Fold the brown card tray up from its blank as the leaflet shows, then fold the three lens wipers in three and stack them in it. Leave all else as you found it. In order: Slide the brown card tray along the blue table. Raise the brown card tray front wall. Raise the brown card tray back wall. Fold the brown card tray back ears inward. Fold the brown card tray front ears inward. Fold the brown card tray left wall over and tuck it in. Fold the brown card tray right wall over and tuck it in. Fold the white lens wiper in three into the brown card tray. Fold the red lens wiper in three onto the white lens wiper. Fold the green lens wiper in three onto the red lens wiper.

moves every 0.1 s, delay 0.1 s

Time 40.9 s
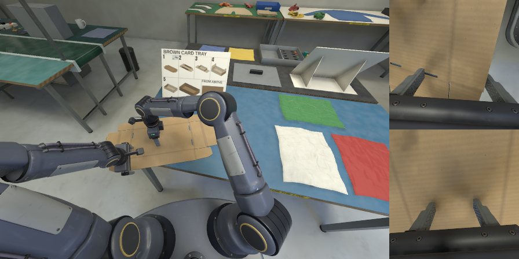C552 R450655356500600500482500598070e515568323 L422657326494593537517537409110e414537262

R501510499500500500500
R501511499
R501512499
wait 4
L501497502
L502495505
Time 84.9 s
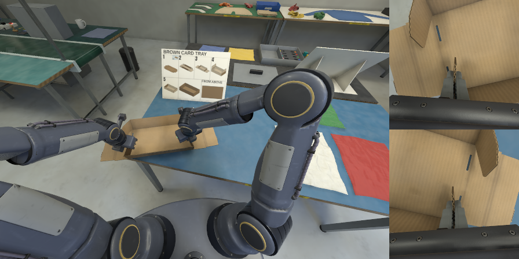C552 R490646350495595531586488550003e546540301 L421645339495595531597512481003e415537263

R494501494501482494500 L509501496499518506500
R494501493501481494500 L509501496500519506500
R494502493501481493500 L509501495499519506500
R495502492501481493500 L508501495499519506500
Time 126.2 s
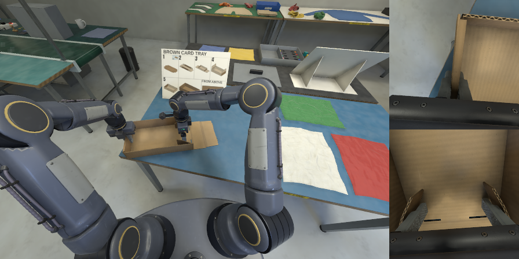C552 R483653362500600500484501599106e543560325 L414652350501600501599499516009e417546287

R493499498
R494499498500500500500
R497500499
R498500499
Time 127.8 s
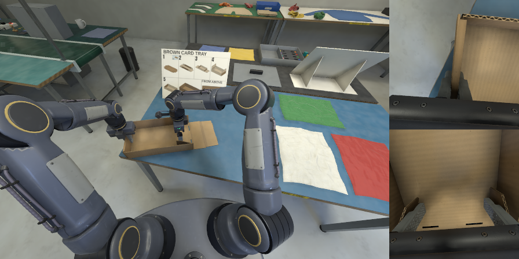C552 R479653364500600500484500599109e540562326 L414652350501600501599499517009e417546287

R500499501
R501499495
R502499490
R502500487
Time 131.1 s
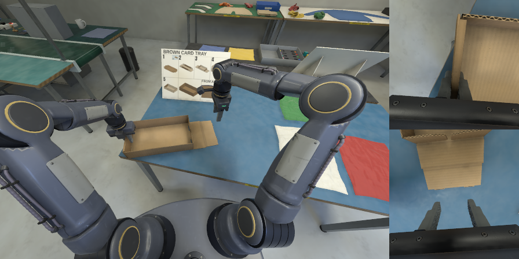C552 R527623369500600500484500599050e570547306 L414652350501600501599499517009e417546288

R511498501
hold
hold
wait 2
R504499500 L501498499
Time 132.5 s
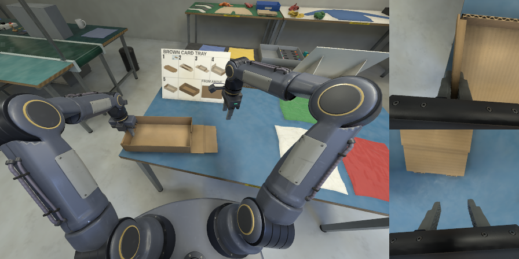C552 R538622371500600500484500599050e574546303 L414650360501600500600499494009e417550294

R510499500 L507499527500517500500
R510499500 L508499527500517500500
R509499501 L509499526500517499500
R506499500 L511500526500517499500
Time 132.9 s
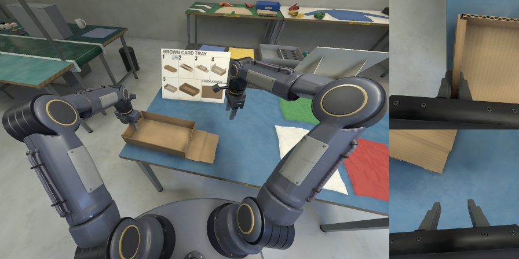C552 R542622371500600500484500599050e575546302 L417650372501600499596499471009e417557301

R503500499 L512499524501517500500
L514499523501517500500
L515499522500517500500
L516499522500516500500
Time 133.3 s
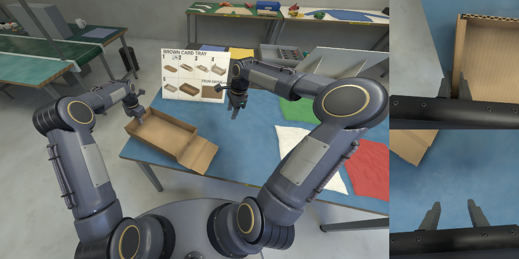C552 R543622372500600500484500599050e575546302 L422650382501600499585499448009e420564309

L517499521500516500500
L518499520500517499500
L519500518500517499500
L520500517500517500500
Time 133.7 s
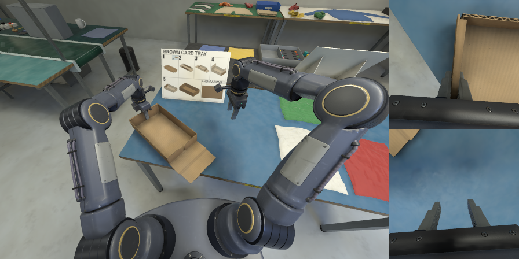C552 R543622372500600500484500599050e575546302 L428650392501600499570499429009e424572316

L521499515500516500500
L522499514500516500500
L522499513500517500500
L524500511500517500500
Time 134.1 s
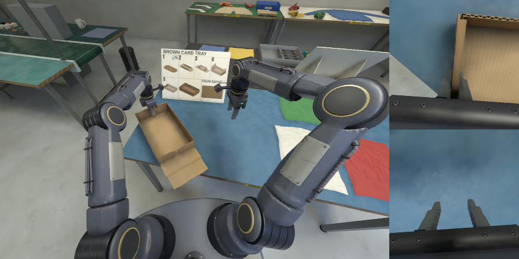C552 R543622372500600500484500599050e575546302 L437650399500600499551499414009e431580322

L524499509500517500500
L525499507500517499500
L524499506500517499500
L525500504500516500500
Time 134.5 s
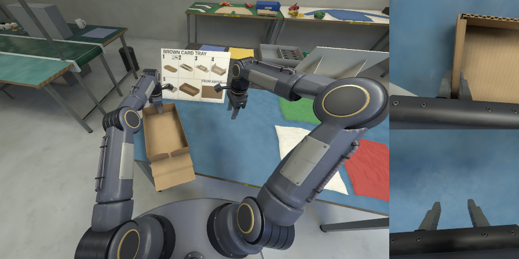C552 R543622371500600500484500599050e575546302 L447650403500600499527499404009e439588326

L526500503500517500500
L526499501500517500500
L525499498500517500500
L525499496500516500500
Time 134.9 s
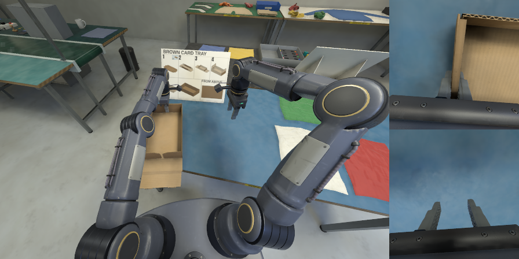C552 R543622371500600500484500599050e575546302 L457650406500600499503499400009e449597328

R499499499 L525499495500517500500
L525500493499517500500
L524499492499517500500
L524500490499516500500
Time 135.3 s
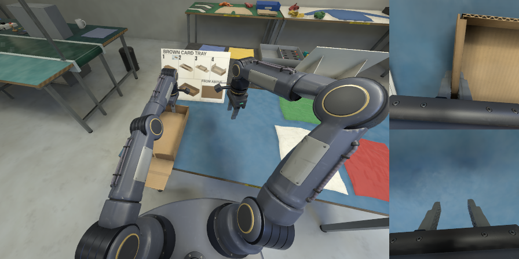C552 R543622372500600500484500599050e575546302 L468650405499600499478499402009e456598328

L524500488500516500500
L523499486500517500500
L522498485500517500500
L522499484499517500500
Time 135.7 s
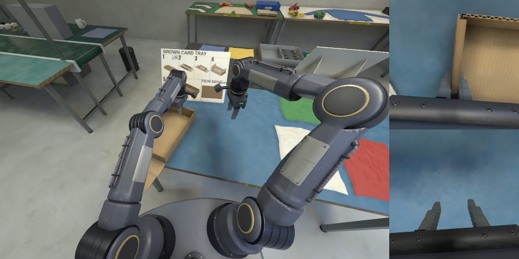C552 R543622372500600500484500599050e575546302 L478651401498600499456498410009e457591326

L521499483499517500500
L520499482499517499500
L519498481500516499500
L518499480500516500500
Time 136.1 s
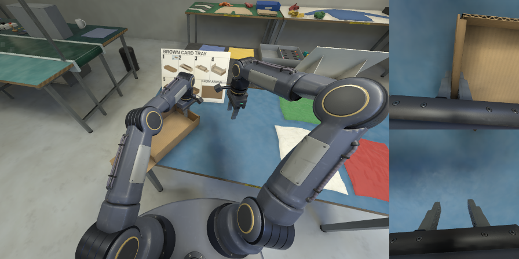C552 R543622372500600500484500599050e575546302 L487650395499600499435498424009e458583324

L517499479499517501500
L516499478499518501500
L514499477500517500500
L513499476500516500500
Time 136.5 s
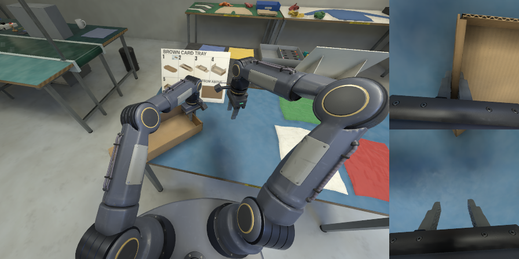C552 R543622372500600500484500599050e575546302 L495651387498600499418498443009e458577321

L512499476499516500500
L510501478499515500500
L508503481500513500500
L505502485500510500500
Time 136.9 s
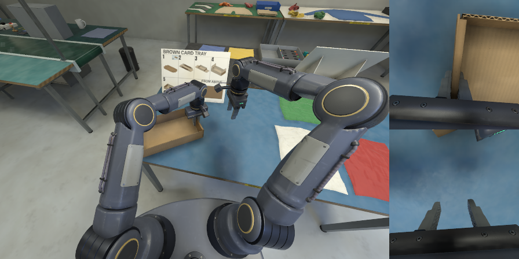C552 R543622372500600500484500599050e575546302 L500651378498600499407498463009e456571318

L503500489500506501500
L501501493500503501500
L500503497
hold
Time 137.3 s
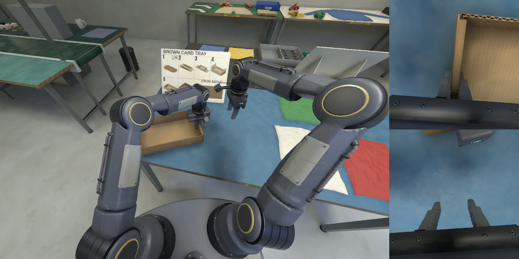C552 R543622372500600500484500599050e575546302 L502652374498600500404498473009e456568317

hold
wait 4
R498499499
hold
hold
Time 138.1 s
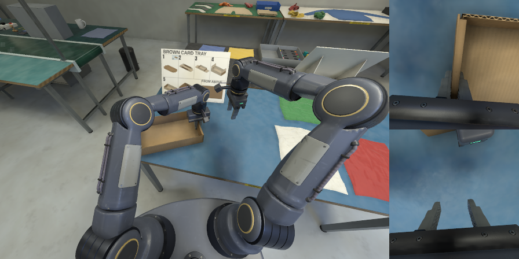C552 R543622372500600500484500599050e575546302 L502652374498600499404498473009e456569317

hold
L499501499501500500523
hold
hold
hold
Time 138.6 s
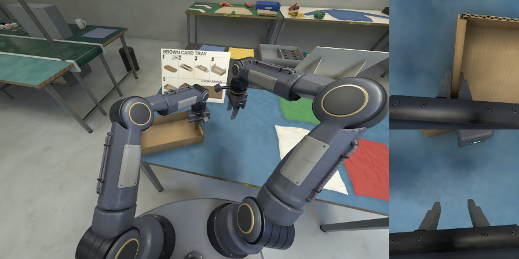C552 R543622372500600500484500599050e575546302 L502652374499600499404499473009e455569317

hold
hold
hold
hold
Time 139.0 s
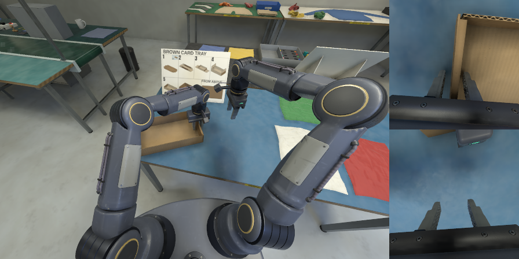C552 R543622372500600500484500599050e575546302 L502653374498600500404498473032e455569317

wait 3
L499499499
L498499499
hold
L498499499
hold
hold
L500490499
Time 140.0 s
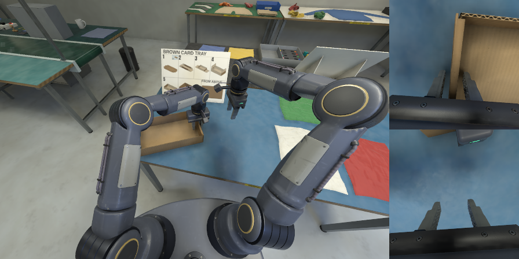C552 R543622372500600500484500599050e575546302 L502653374498600500404498473032e455568317

L500479499
L500466499
L499461498
L499464499500499500500
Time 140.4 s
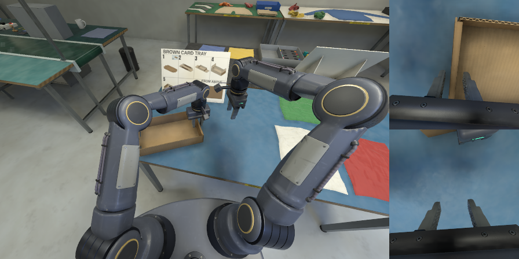C552 R543622372500600500484500599050e575546302 L502645373498600500404498473032e455566315

L499475498500497500497
R500499499 L497485498500491500500
L494492498500485500500
L489495497500482500500
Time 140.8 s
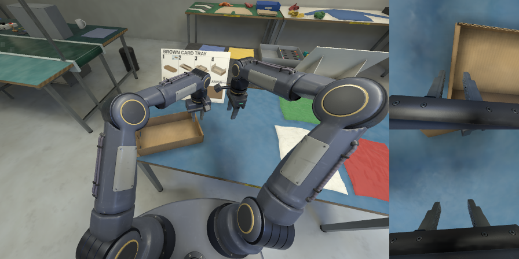C552 R543622372500600500484500599050e575546302 L502634373498600500405498468032e455562312

L486496496501481500500
L483495495501481500500
L480496494501481499496
L478496493500482499500
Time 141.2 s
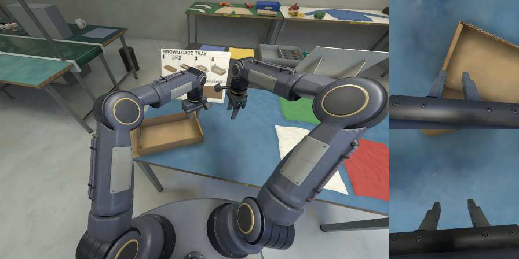C552 R543622372500600500484500599050e575546302 L497633372498600500417498444029e452559310

L476497493500482500500
L474497493500482500500
R498499499 L473497492501481500500
R494499500500499500500 L472498492501482499500
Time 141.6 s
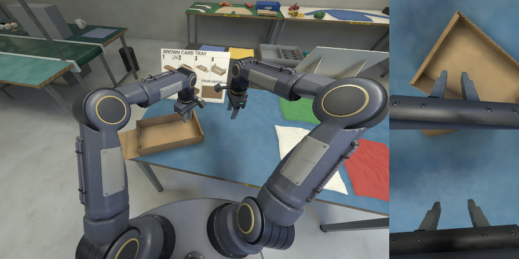C552 R543622372500600500484500599050e575546302 L487631369499600500435499424025e446554306

R489499501 L473498492500482499496
R482499502500499500500 L472499492500482500500
R477499502500498500503 L473498492500482500494
R475500502 L474499492500482500500
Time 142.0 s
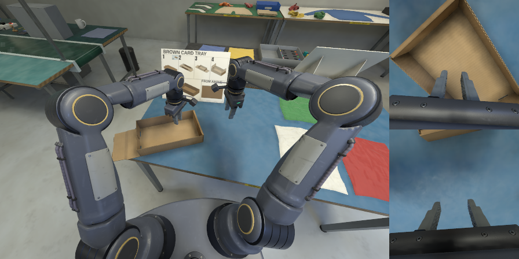C552 R539622372500600500483500599050e574547304 L476631367500600500457500410021e440549301

R475500502500498500504e493506513 L475499493500482499500
R476500502 L477499492500482498500
R477501502501498500500 L477499493500482498497
R476501501 L476499493499482498500
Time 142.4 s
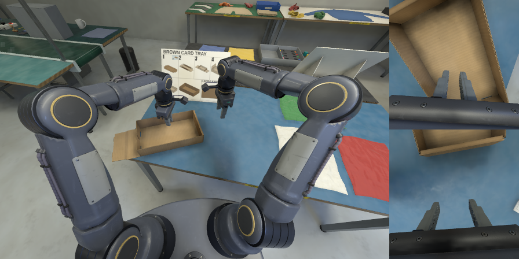C552 R529623374500600499480501598054e570549309 L466631364501600501482501402019e435546296

R476501501500498500500 L476499493499482498500
R477501500 L475499492500482497500
R477501499500498500503 L476500492500482497496
R477501499 L475499492499482497500
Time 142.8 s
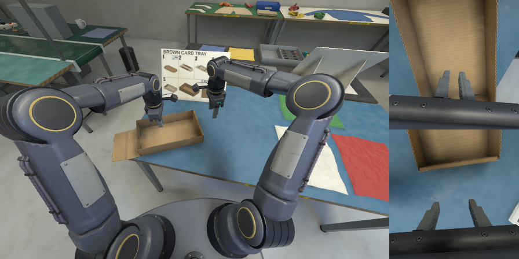C552 R520624374500600500478501598054e566551313 L456631361504600501507500400016e430544291

R477502499500498500504 L476499492499482498500
R478502499500498500500 L475500492499482498500
R477502498500498501500 L474499492499482498497
R478501497 L474499493499482497500
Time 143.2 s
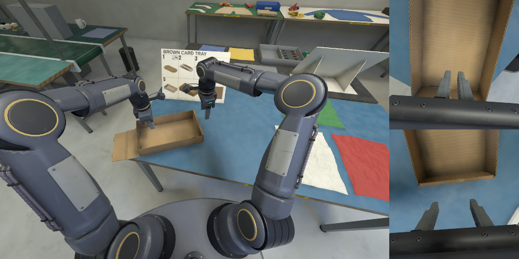C552 R510624374501600500475501597058e560552316 L446631358508600501533499406012e426542286

R478502496500498500500 L474499492500481497500
R479502496 L475500492500482498500
R477503496 L474499492499482498500
R477504496 L475499493499483497500
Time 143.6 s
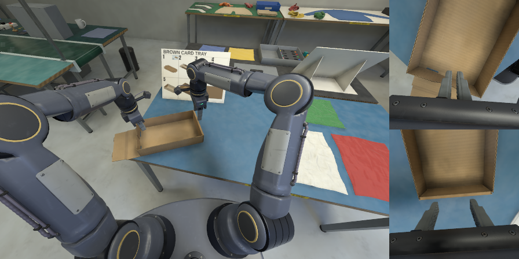C552 R501625373500600500473501596058e555553318 L435631355511599503557496418008e422541282

R475505494 L475499493499483496503
R474506493 L475500492498483495503
R474507492 L475501492497483495503
R475508492 L474502492497483494503
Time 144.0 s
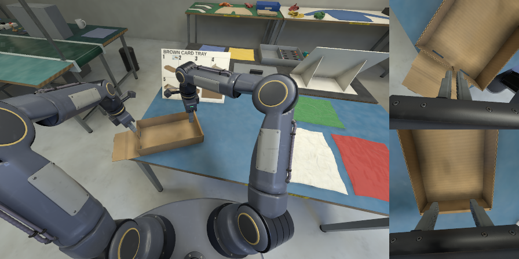C552 R490628371501600500473501596058e549555321 L425631352516599504575491435008e419540278

R476509492 L475502492497483494497
R476510492 L473503492497483494500
R478510492 L474504492497483494489
R482511493 L474506492497483494500
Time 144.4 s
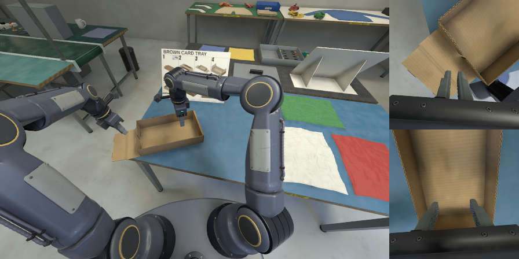C552 R480632368501600500473501596058e542557323 L414632349523597505588481455011e415541277

R485512494 L474507492497483494500
R490513496 L476507493497484494500
R494513497 L477508493497483494500
R498515498 L478508493497483494500
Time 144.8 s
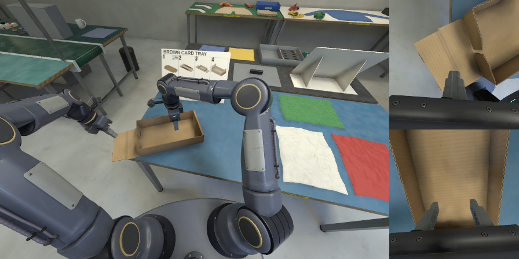C552 R473637366501600500473500596058e537560324 L403635346531595507593471479000e411543277

R500517499e501509507 L478510494497483493500
R502521499 L480515494496484493500
R501522499 L482521494496485493500
R501520499 L485524495496487493500
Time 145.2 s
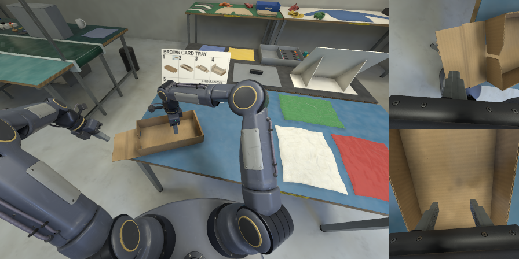C552 R473644365500600500473501596058e537563326 L394640344538592511592462503000e407547279

R501519499 L488524496496488493500
R501515499 L492520497497491495500
R501510500 L495514498498494497500
R501504499 L498506498
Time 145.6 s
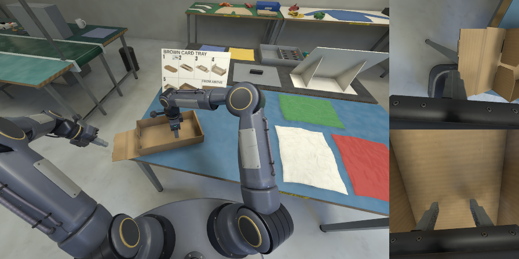C552 R473652365501600500473501596058e536565328 L388650342544589513586454521000e401553283

hold
R501499499 L500499499
hold
hold
hold
